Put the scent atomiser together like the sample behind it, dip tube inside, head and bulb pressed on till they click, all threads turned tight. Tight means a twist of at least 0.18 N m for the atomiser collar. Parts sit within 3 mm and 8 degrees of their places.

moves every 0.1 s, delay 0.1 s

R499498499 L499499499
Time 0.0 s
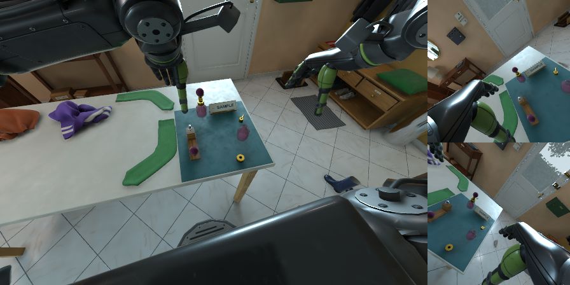C554 R560560331500600500473500596096t515488623i521606624m504606625r487607622l472604602e628548279 L481558330500600499527499404096t515512623i521394624m504394625r487393622l472396602e414521288

B499497500
B497490498
L501499498 B494480497
R503500498 B491471495
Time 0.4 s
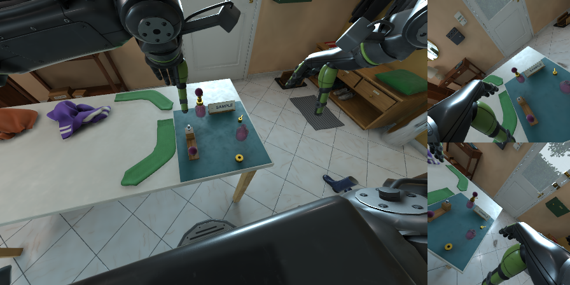C554 R561560331501600500473501596096t515488623i521606624m504606625r487607622l472604602e629547279 L482558330500600499527499404096t515512623i521394624m504394625r487393622l472396602e415521288

B488462494
B486455492
B484450492
B483447492
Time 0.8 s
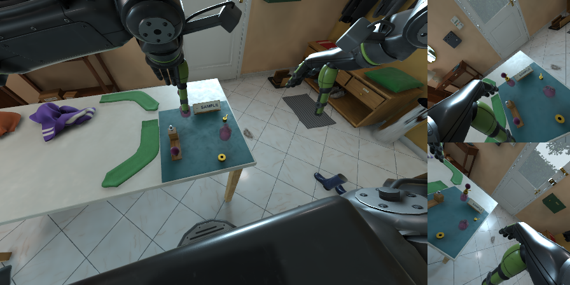C554 R560560330500600500473500596096t515488623i521606624m504606625r487607622l472604602e625547279 L482558330500600499527499404096t515512623i521394624m504394625r487393622l472396602e412521288

B483446491
B483447491
B484449492
B485452492
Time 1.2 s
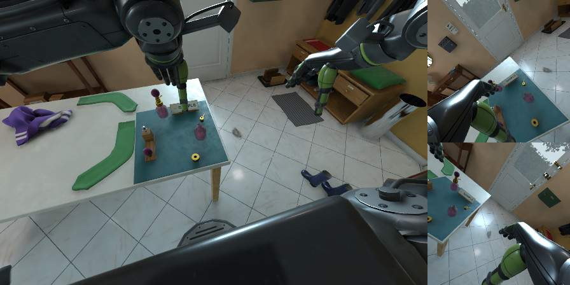C554 R560561331500600500473500596096t515488623i521606624m504606625r487607622l472604602e624548279 L481558330500600499527499404096t515512623i521394624m504394625r487393622l472396602e411521287

B487458493
B489466494
B492474496
B495483497
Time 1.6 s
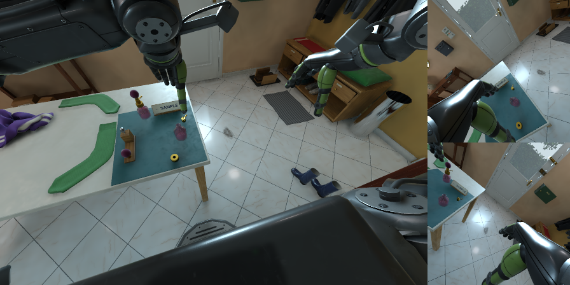C554 R560561330500600500473500596096t515488623i521606624m504606625r487607622l472604602e625548279 L480558330500600499527499404096t515512623i521394624m504394625r487393622l472396602e411521287

hold
hold
hold
hold
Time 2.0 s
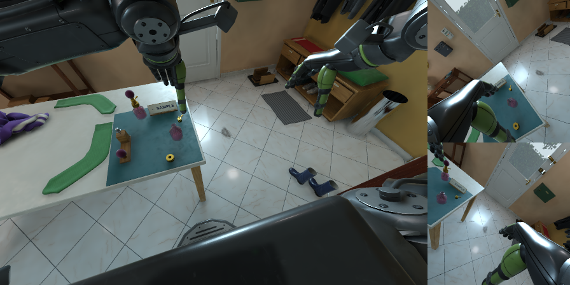C554 R560561330500600500472500596096t515488623i521606624m504606625r487607622l472604602e628548279 L480558330500600499527499404096t515512623i521394624m504394625r487393622l472396602e413521287

hold
hold
hold
hold
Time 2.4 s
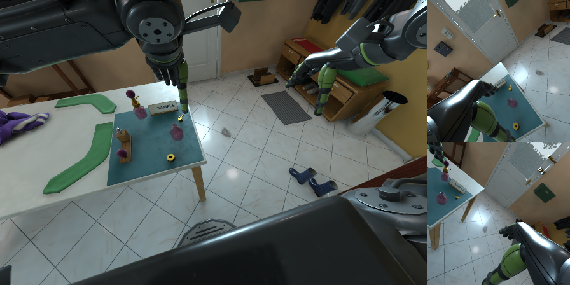C554 R560560331500600500473500596096t515488623i521606624m504606625r487607622l472604602e628548279 L482558330500600499527499404096t515512623i521394624m504394625r487393622l472396602e414521288

hold
hold
hold
Li499500500m500505500r500501500
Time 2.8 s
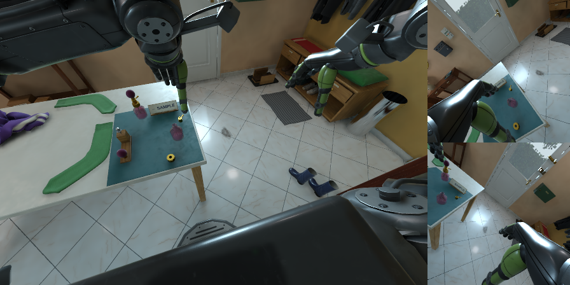C554 R560560331500600500473500596096t515488623i521606624m504606625r487607622l472604602e628548279 L481558330500600499527499404096t515512623i521394624m504394625r487393622l472396602e414521288

Li497500500m500529496r500518501l500505503
Li496500500m501553477r501547490l503533506
Li495500500m502552460r502562461l507560489
Lm502530456r502543450l507557460
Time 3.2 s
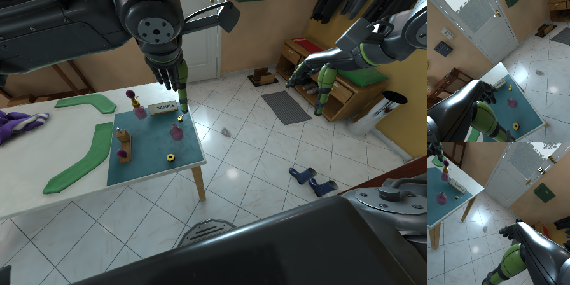C554 R560560331500600500473500596096t515488623i521606624m504606625r487607622l472604602e628548279 L481558330500600499527499404081t515512623i518395624m505438612r488429617l474418609e414521288

Lm501510472r501517458l502528455
Lm500501489
Lm500501497r501500494l500498489
Lr501500498
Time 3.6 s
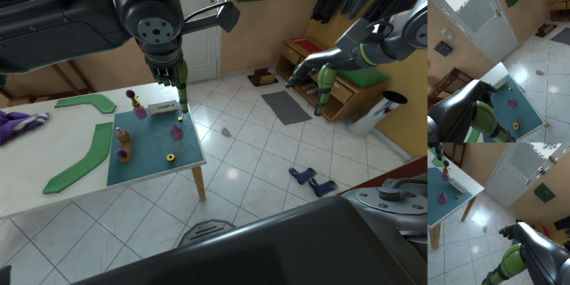C554 R560560331500600500473500596096t515488623i521606624m504606625r487607622l472604602e628548279 L481558330500600499527499404072t515512623i515395624m506456575r489460568l478461563e414521288

R496501500500500501500t500505501i500495501m500495500r500495500l500497502 L496501500t500492502i500514502
R488508504499500504500 L487507503500502500500t500488502i500517502r500500499l501500499
R478516509498500508500t500505501i500495501m500495500r500495500l500497502 L476515506500503500500t500488501i500515501
R469522513497499511500t500506501i500497500m500499500l500498501 L465522510500504500500t500489500i500511500
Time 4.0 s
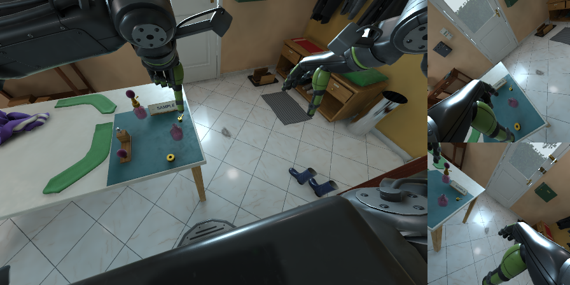C554 R557563332496600498472500596094t515493624i521601625m504602625r488602622l472602604e627550281 L478561332500600499525499403055t515503625i515409626m506457575r490460566l479461560e412523287

R463527515497499514500t500501500i500499500m500498500 L459525512500505500500t500491500i500511500
R461529516497499515500r500499500 L458526513501505500500t500490500i500511500
R463530516497500515500 L459526512501505500500t500490500i500511500
R464530516497500514500 L459527511500505500500t500491500i500505500
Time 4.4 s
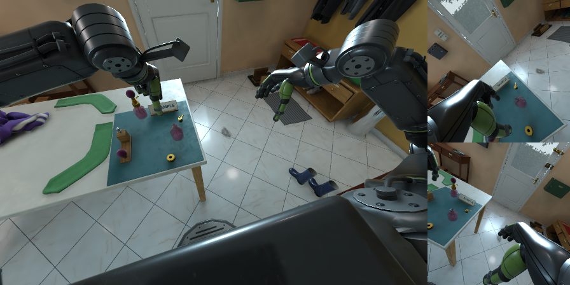C554 R540576339475597493471500596090t515495624i521599625m504600625r488600622l472600605e623563289 L461572337500600499519499402036t515491625i515423626m506457575r490460566l479461560e398533281

R463530516497499514500 L459527512500505500500t500491500i500506500e475518478
R462531516497499515500 L459526513501505500500t500491500
R463531516497500515500 L458526512501505500500t500493499i501511498m500500499r500500499l500500499
R463531515497500515500 L458527512501505499500t500499500i500501500m500499500r499500500
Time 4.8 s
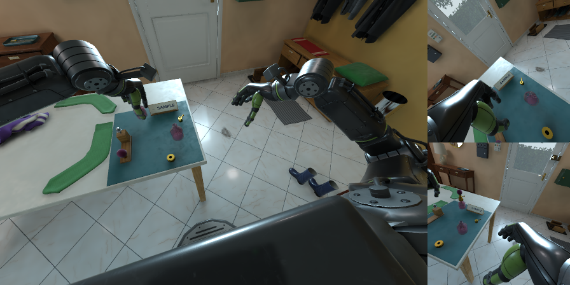C554 R523589346454588487470498595090t515494624i521599625m504600625r488600622l472600605e614579294 L443584343500600499511499401022t515480625i515430626m506457574r490460566l479461560e387541271

R462531515497500515500 L458527512501504500500t500498500
R463531516497500515500 L458526512501504500500
R463531516497499514500 L459526513500505500500
R463531516497499514500 L459526513500505500500r501500500e494511489
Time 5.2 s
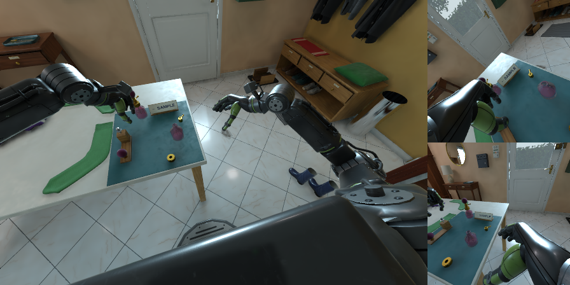C554 R506603353436574482470497595090t515494624i521599625m504600625r488600622l472600605e603595295 L425597349500600500503500400019t515477625i515430626m506456574r489460566l479461559e381549263

R463532517497500515500 L459526512501505500500e496510492
R463532516497500515500 L461524512501505500500e498511495
R463531515497500515500 L465522511501504501500l500500501e500510498
R465529515497500515500 L474517508501503501500e501507500
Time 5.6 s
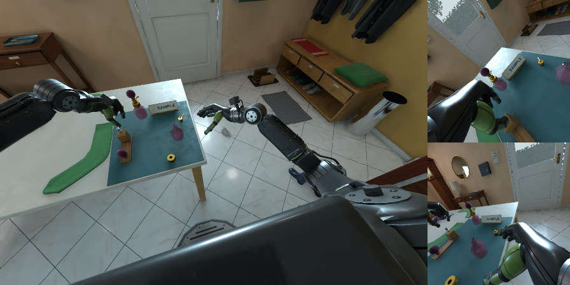C554 R489617360421557477469495595090t515494624i521599625m504600625r488600622l472600605e588607294 L408609355501600499496499400019t515477625i515430626m506456574r490460566l479461559e379554260

R469526514497500513500 L483509505
R477520511498500510500 L493504501
R485512507499501506500 L499499500
R494505503500501503500 L501498499
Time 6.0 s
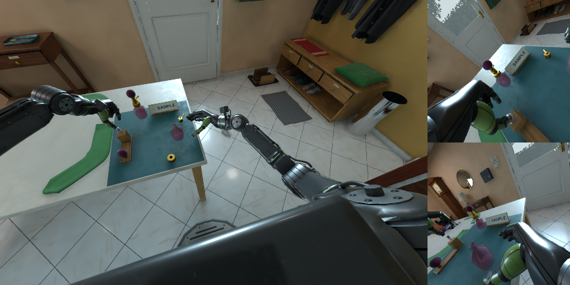C554 R476627365413542474469494595090t515494624i521599625m504600625r488600622l472600605e573613294 L401613357500600500493500400019t515477625i515430626m506456574r491460566l479461560e380556260

hold
hold
hold
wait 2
R502497499 L502498499
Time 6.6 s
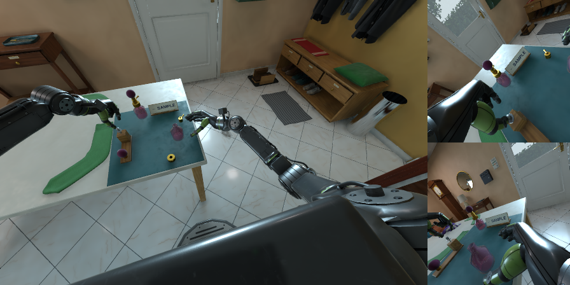C554 R475628366412540475470494595090t515494624i521599625m504600625r488600622l472600605e570614294 L401613357500600500494500400019t515477625i515430626m506456574r491460566l479461560e380557260

L502497499
L502497499
hold
hold
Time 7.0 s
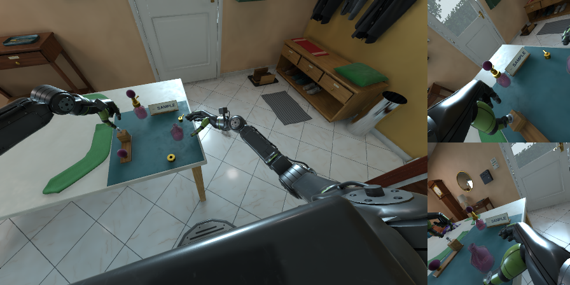C554 R475627366412540475470494595090t515494624i521599625m504600625r488600622l472600605e571614294 L402613357500600500494500400019t515477625i515430626m506456574r491460566l479461560e380556260

R493497494t500503500i500497500m500498500r500498500l500501500 L500500494500501500500
R485497489500499500500t500506500i500495500m500495500r500495500l501494503 L500502489
R479500488i500495500m500495500r500495500 L500505489
R477504489t500504500i500496500m500495500r500495500l500496502 L500507492
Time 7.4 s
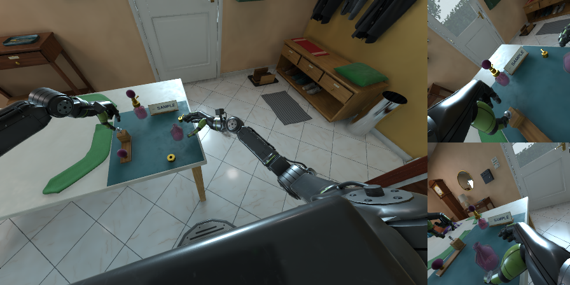C554 R471627363412540474469494595082t515499624i521595625m504596625r488597622l472597606e570615294 L401614355500600500493500400019t515477625i515430626m506456574r491460566l479461560e379557258

R478507491t500511501i500495501l500499501 L500509496
R481507493t500502500i500499500m500499500 L501510499
R486505495t500499500m500499500 L502507500
R491503497 L502504499
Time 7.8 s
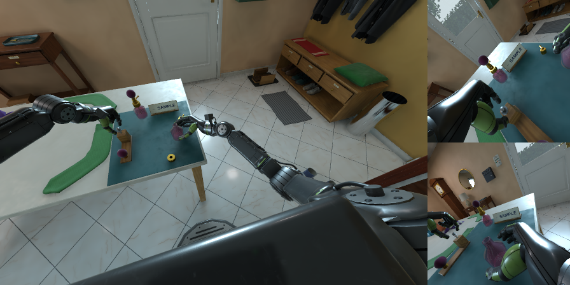C554 R461630359412540474469494595072t515505625i521591626m504593625r488593622l472594607e563616293 L401618353500600500493500400019t515477625i515430626m506456574r491460566l479461560e379558257

R496501497
L501500499
R501499499t500499500
hold
Lt500494500i500506500
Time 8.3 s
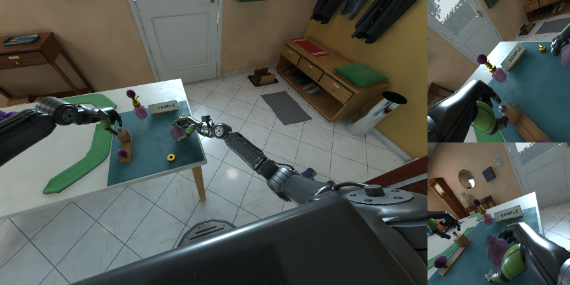C554 R459631359412540474469494595076t515502625i521592625m504592625r488593622l472594607e561617293 L401619353500600500493500400019t515477625i515430626m506456574r491460566l479461560e379559257

L502498500
Lt500494500i500507500
Lt499495500i500507500
Lt499495500i500507500
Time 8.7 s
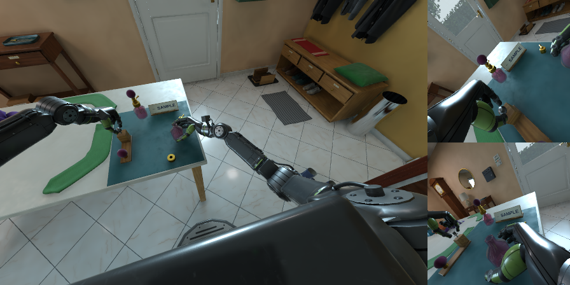C554 R459631359412540474469494595076t515501625i521592625m504592625r488593622l472594607e561617293 L401619354500600500493500400009t516471625i515437626m506456574r491460566l479461560e379559257

Lt500495500i501506500m500501500
Lt500494500
Lt501496498i501505498m500500499l500500499
Lt500493497i501509496m500500497r500500497l500500497
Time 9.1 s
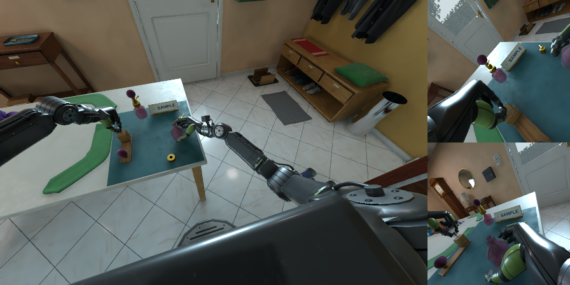C554 R459631359412540474469494595076t515501625i521592625m504592625r488593622l472594607e561617293 L401619354500600500493500400002t515466625i516442626m506457574r491460566l479461560e379559257

Rt500505500i500494500m500494500r500494500l500491502 L501496500t501495498i501507498
Rt500511500i500488500m500488500r500488500l500483502 L501483500t501493498i501507498m500500497r500500497l501500497
Rt500511500i500488500m500488500r500488500l500484501 L502467499m500500497r500500497l501499498
Rt500510500i500489500m500488500r500488500l500488500 L502455499m500500497l501499498
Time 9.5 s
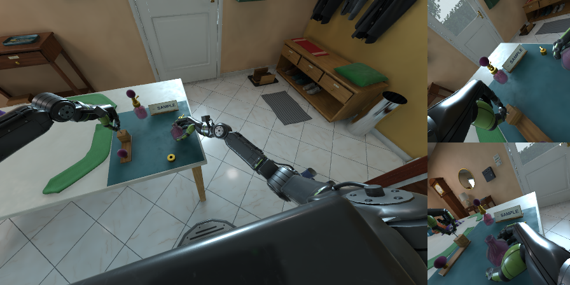C554 R459631359412540474469494595060t515508625i521584626m504584625r488584622l472581609e561617293 L401614354500600500493500400001t515466624i516444626m506456571r491460563l479461556e379558257

Rt500510500i500489500m500489500r500489500l500496500 L504452499m500500497r499500497l500500498e499480501
Rt500498500i500495500m500501500r500495500l500497500 L519460501m500500497l500500498
Rt501522496i500491498m500496498l500501500 L536473502499500499500
Rt504547485i499480495m500490497r500495499 L547484504m500500497r500499498l500499498
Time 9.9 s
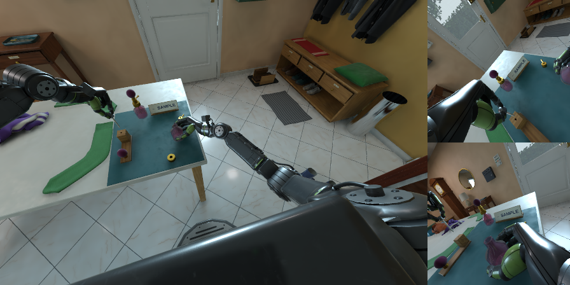C554 R459630359412540474469494595051t515510625i521575626m504578626r488575622l472574609e561617293 L407596354500600500493500400001t515466624i516444626m506456567r490460559l479460554e378550257

Rt507561471i499470490m500483495r500492498 L551493504
Rt506558473i499469490 L552498503e514496522
Rt505559470i500464488m501478494r501491498l500496500 L552499503m500499499r500498499e516496523
R501500499t503558470 L552499503499500499500e519497525
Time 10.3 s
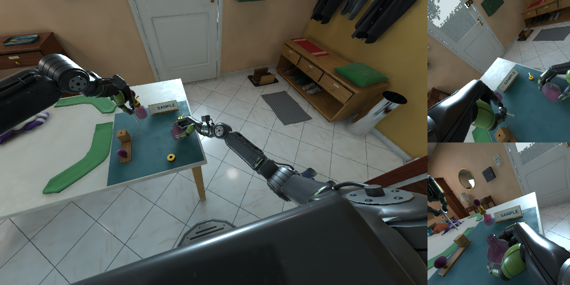C554 R459631359412540474469493595046t519516624i520576625m503577625r487575622l472575609e561617293 L428594356501600500493500400001t515466624i516444626m506456565r490459558l478459552e383548266

R501500499t502555473i497467489m501479494 L552500503e523499528
R501501499t501550479i492473491m500482495r500493499 L552500504e524498526
Rt500544484i494477493m500484496r500494499 L550500503
R501503499t498535490i498480495m501486497r501495499 L541500502
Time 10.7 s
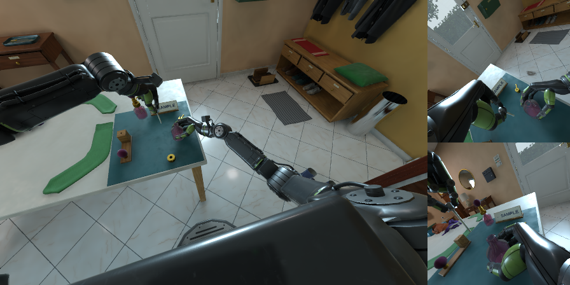C554 R459630359412540474469493595046t518516624i522575626m503577625r487575622l472571609e561616293 L451595358502600499493499400002t515466624i516444626m506455564r490457557l478459552e393547277

Rt498536489 L531499502
R501503499 L516500501
Rt498536490 L505499500
Rt498541487i498478494m501485497
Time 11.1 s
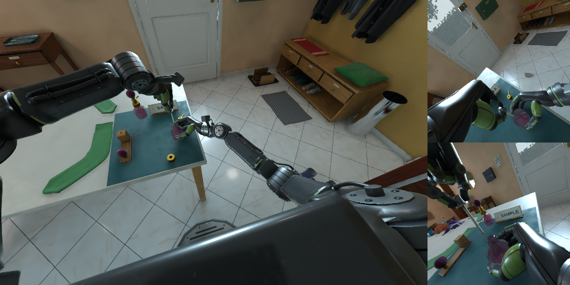C554 R459630359412540474469493595046t518515624i522575626m503577625r487575621l472571609e561617293 L462595359502600499493499400002t515466624i516444626m506455564r490457557l478459552e400547284

Rt499546484i498475493m502484496r501494499
Rt499547483
Ri498474493m501483496
L501504501
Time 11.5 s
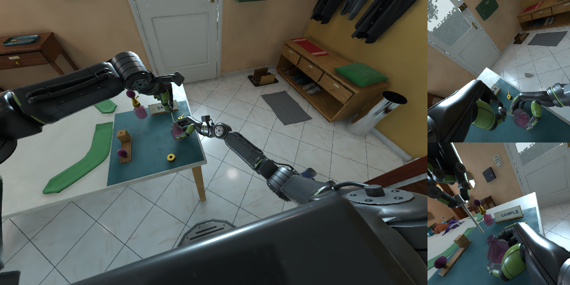C554 R459630359412540474469493595046t517515624i523575626m504577625r488575621l472571609e561617293 L462595359502600499493499400002t515466624i516444626m506455564r490457557l478459552e400547285

L502511503499500501500
Rt499546483i497475493 L502518503499500502500
L502524502
Rt499544484i497476493m501484496 L501527500
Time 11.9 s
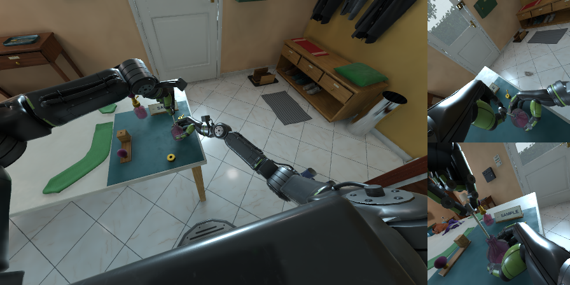C554 R459630359412540474469493595046t517515624i523575626m504577625r488575621l472571609e561617293 L462601360500600498493498400002t515466624i516444626m506455564r490457557l478459552e402549286

L500526499e501511500
L500523499
L501519499
L501513499
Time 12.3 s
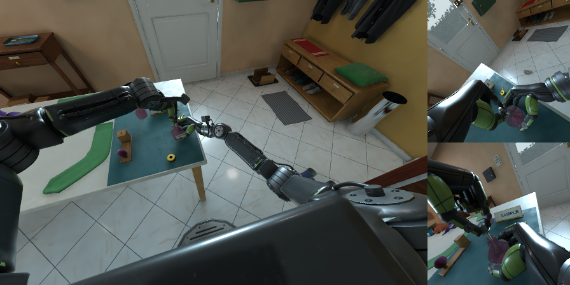C554 R459631359412540474469493595046t516515624i521575626m504577625r488576621l472571609e561617293 L462612360500600498493498400002t515466624i516444626m506455564r490457557l478459552e403555286

Rt500543485r501494499 L500508499
L500504500
L500501500
Rt500543486i499477494
